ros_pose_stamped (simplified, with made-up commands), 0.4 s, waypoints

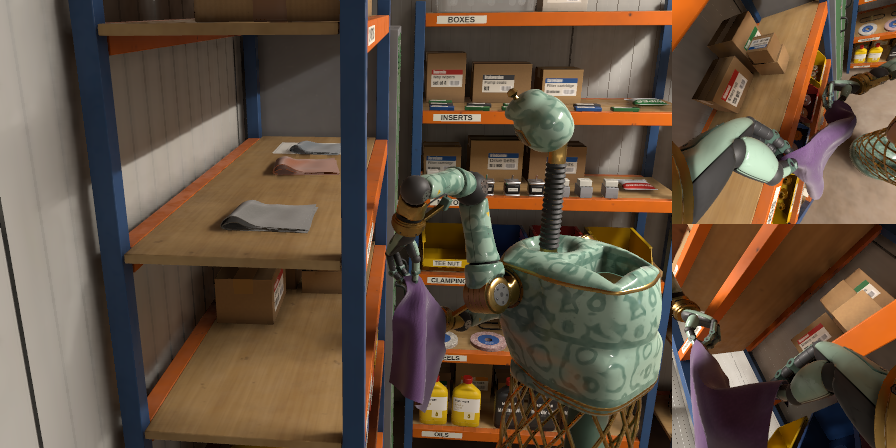R 226 244 1169, -55 83 10, 78 47 42, 0, tips 12 33 105, 19 40 105, 4 40 105. L 129 361 1335, -36 -17 -92, -91 -15 38, 0, tips 15 -35 102, 18 -48 104, 4 -48 104. Camera -743 1250 1856, 74 -59 -31, -62 -78 -1
right_pose: {position: {x: 0.2265, y: 0.2437, z: 1.1688}, orientation: {x: -0.179, y: -0.647, z: -0.483, w: 0.562}}
right_gripper: {position: 0.0000}
right_thumb: {thumb_x: 0.0115, thumb_y: 0.0327, thumb_z: 0.1050}
right_index: {index_x: 0.0186, index_y: 0.0397, index_z: 0.1045}
right_middle: {middle_x: 0.0038, middle_y: 0.0397, middle_z: 0.1054}
left_pose: {position: {x: 0.1286, y: 0.3613, z: 1.3352}, orientation: {x: 0.755, y: -0.624, z: -0.085, w: 0.183}}
left_gripper: {position: 0.0002}
left_thumb: {thumb_x: 0.0145, thumb_y: -0.0353, thumb_z: 0.1023}
left_index: {index_x: 0.0182, index_y: -0.0482, index_z: 0.1045}
left_middle: {middle_x: 0.0036, middle_y: -0.0479, middle_z: 0.1039}

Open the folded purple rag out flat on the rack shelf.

right_pose: {position: {x: 0.2367, y: 0.2490, z: 1.1843}, orientation: {x: -0.143, y: -0.725, z: -0.547, w: 0.394}}
right_thumb: {thumb_x: 0.0153, thumb_y: 0.0547, thumb_z: 0.0957}
right_index: {index_x: 0.0160, index_y: 0.0283, index_z: 0.0988}
right_middle: {middle_x: 0.0042, middle_y: 0.0322, middle_z: 0.1012}
left_pose: {position: {x: 0.1149, y: 0.3939, z: 1.3130}, orientation: {x: 0.796, y: -0.589, z: -0.044, w: 0.134}}
left_gripper: {position: 0.0000}
left_thumb: {thumb_x: 0.0144, thumb_y: -0.0474, thumb_z: 0.0971}
left_index: {index_x: 0.0173, index_y: -0.0382, index_z: 0.1004}
left_middle: {middle_x: 0.0037, middle_y: -0.0452, middle_z: 0.1030}
